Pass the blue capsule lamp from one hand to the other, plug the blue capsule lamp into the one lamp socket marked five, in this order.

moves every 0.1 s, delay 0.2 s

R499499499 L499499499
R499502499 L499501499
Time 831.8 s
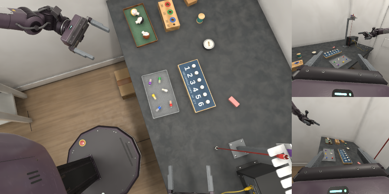C578 R535673229498507600593464505110e472641134 L459674335590507457457501410110e370599319

R500508498e501508500 L500507498e500509500
R500515498e501517500 L500515498e500517500
R500521499e501521501 L500522499e501522500
R499525499e502520501 L499524499e503524500
R499522499e502520501 L499521499e501522500
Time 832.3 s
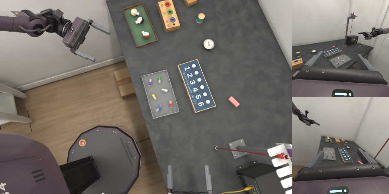C578 R535680229498507600593464505110e472647134 L459681335590507457457501410110e371605319

R500520499e501520500 L500520499e500521500
R500520498e501521500 L500520498e501521500
R499520498e500521500 L499519498e500520501
R499519499e500521501 L499519498e500520501
R499518499e500521501 L500518499e500519500
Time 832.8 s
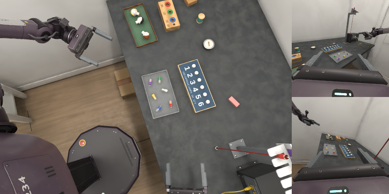C578 R535692229498507600593464505110e472658134 L459693335590507457457501410110e371617319

R500514499e499520499 L500513499e498516500
R500507499e499513499 L499506499e498508501
hold
hold
hold
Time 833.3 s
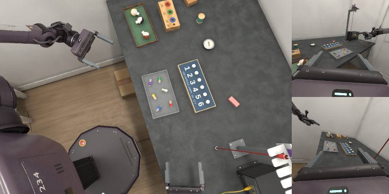C578 R535698229498507600593464505110e472666134 L459699335590507457457501410110e370624319

hold
R499500499501499489460 L505500494500497502460
R499500499501498476460 L511501489500494505460
R500500498500497463460 L517501484499491507460
R500499498501497453500 L521502481499489509460
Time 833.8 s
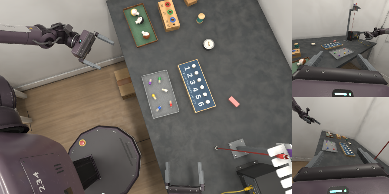C578 R535698229497507600585448506110e473666133 L461699333592510462461499408109e369622319

R499499498501497449460 L523503479499488510460
R499500499501496448460 L524504478498487510460e493494496
R500500499501496448460 L524504478498486511460
R500500499501496448460 L524503478499486511500
R499500499501496448460 L524503478499486511500
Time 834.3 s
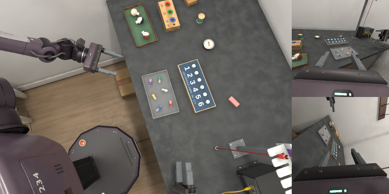C578 R535698229497507600507401507064e477661126 L474702322595527483485491402070e366618318

R500499498501497448470 L523504478499486511500
R500499498501497447500 L523504478499486511500
R499500499501496447500 L522503478498487511500
R499500500501496448500 L522503478498487511500
R500500499501497448500 L522503479499486511500
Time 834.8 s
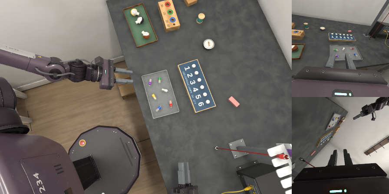C578 R535698229497507600419441502020e482656119 L488704310589546506513488402030e366627313

R499499499501497448500 L522503478499486511500
R499499499500496448500 L521503477498487511500
R499499499500496448500 L521503478498486511500
R500500500501496448500 L522504478498486511500
R499500500501496448500 L522505477498487511500e548543475
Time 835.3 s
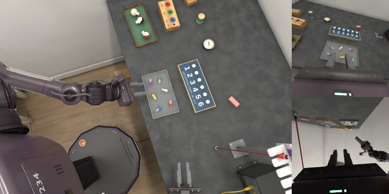C578 R535698229497508600407536495020e488649115 L501706298573563527541491409030e374651297

R499500499501497448500 L521506477498487511500e562535491
R499500500501497448500 L521511478498486511500e574527498
R499499501501496448500 L521518480498487511500e576518500
R499499500501496447500 L517526490499491507500e551507502
R499499500501496449500 L511533500500496503500e520501503
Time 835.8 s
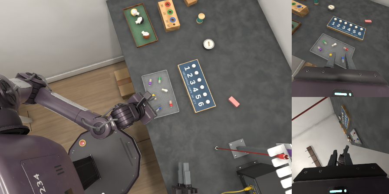C578 R535698229498508600480598492020e493644112 L514711286550577539563498423030e408669291

R497498501501497459500 L504529504500498501500e505499504
R497499501501498471500 L500519504e501498505
R498499500500499484500 L499509502e499499503
L499503501
hold
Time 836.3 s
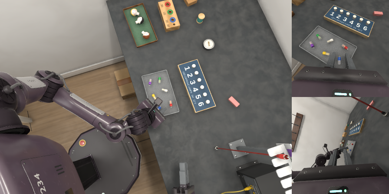C578 R535698229498507600545589495020e497641112 L517724286546579541567500426030e414668293

R499500500
hold
hold
R498499501 L498499501
R497499501 L497498501
hold
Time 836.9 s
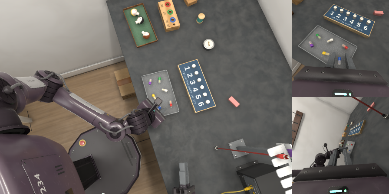C578 R535698229498507600545589495020e497641112 L517724286546579541567500425030e414668293

hold
R499499501
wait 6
L499505501501499499492
L499511501501498499500
L499512500501497498500
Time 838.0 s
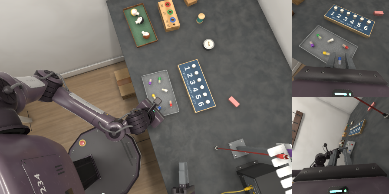C578 R535698229498507600545589495020e497641112 L517724286546578541567500426030e414668293

L499511500502497498500
L499509500502498499500
L499507500501498499500
L499504501
L499502501
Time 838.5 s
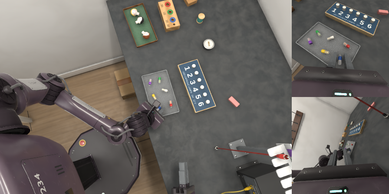C578 R535698229498507600545589495020e497641112 L517730286546576546570501429022e416669290

hold
hold
L499499500500500499478
hold
hold
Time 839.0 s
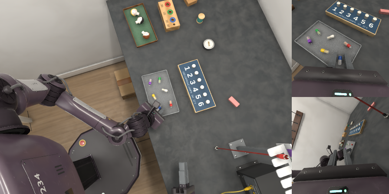C578 R535698229498507600545589495020e497641112 L517731287546576546571500429022e416670290

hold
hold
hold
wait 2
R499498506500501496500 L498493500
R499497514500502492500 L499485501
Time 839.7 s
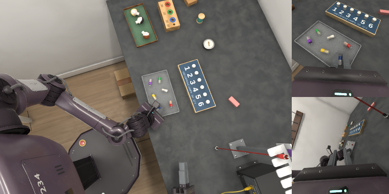C578 R535698229498507600545589495020e497641112 L517731286546575546571500429010e415670290

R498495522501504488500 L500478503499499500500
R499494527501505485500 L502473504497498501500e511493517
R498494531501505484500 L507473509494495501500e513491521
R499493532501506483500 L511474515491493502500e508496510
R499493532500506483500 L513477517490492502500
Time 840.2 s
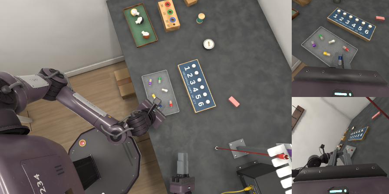C578 R534696241506505600564576492020e496647117 L519719289544578545574497432011e419667297

R498493531500506483500 L513480517490492502500
R498493530501506483500 L512482516490492502500
R498493531501505483500 L512482516489492501500
R499493531501505483500 L513482516489492501500
R499493531501506483500 L513483516490492502500
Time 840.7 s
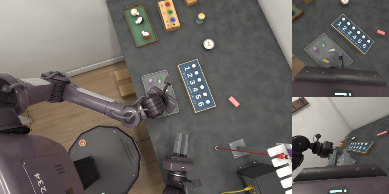C578 R534693259518499598584552485020e496656127 L526708298535587534583488446010e422670289

R498493531500506483500 L513483517490492502500
R498492532500506483500 L513482517490492502500
R498493531501506483500 L513482515490492502500
R498493532501505483500 L513481515490491502500
R500492535501505483500 L513481515490492502500
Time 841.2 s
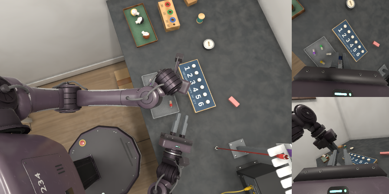C578 R534689276527490596594522476020e495664142 L534699307527594520591482462010e435670282

R501492539501505484500 L513482515490492501500
R504493541500504488500 L511485513491493501500
R508494540500503493500 L509487511493494501500
R508496530 L506490507495496501500
R505498518 L503493504497498501500
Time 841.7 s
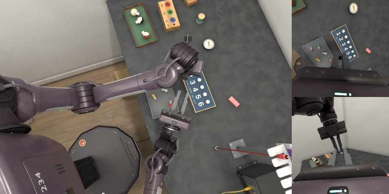C578 R536685298531481593595499468020e496667165 L541691315522597507596479479010e450664282

R502499507 L501495501498499500500
hold
hold
hold
hold
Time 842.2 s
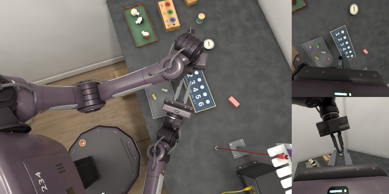C578 R538685303531481593595499468020e496667170 L542689316522598503596479482010e453663282

hold
R500499499 L500499499
R500499498
hold
hold
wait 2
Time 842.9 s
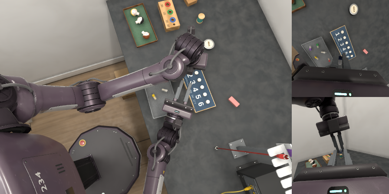C578 R538685303531481593595499468020e497667170 L542689316522598503596479482010e453663282

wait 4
R502498505
R504497512
R505497515
R504499514
R503498510
R502498507
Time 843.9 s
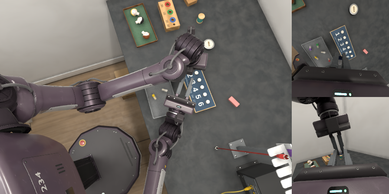C578 R540685309531481593595499468020e497666176 L542689316522598503596479482010e453663282

R501498504 L499499498
hold
R500500499
R500500499499500500480
R499499499
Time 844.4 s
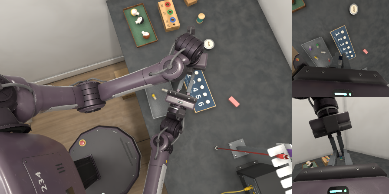C578 R541684312531481593595499468020e498665179 L542689316522598504596479482010e453663282

hold
hold
hold
hold
hold
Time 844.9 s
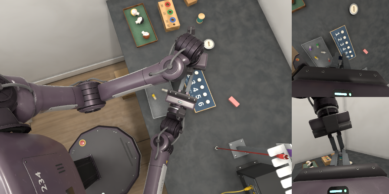C578 R541684312531482593595498468010e498665179 L542689316522598503596479482010e453663282

hold
L499499499500500500510
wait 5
L498494500
L497485501
R501500499499500501500 L494481506503501500500
